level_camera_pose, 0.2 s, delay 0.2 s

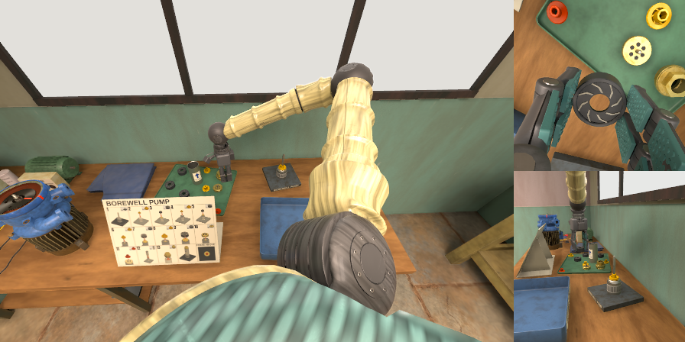R -148 689 658, 0 100 0, -26 0 97, 48. Base. Head -55 45. Camera 848, 0 71 70, 100 0 0
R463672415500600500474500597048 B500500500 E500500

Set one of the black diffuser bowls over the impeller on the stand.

R485665424500600499475501597044
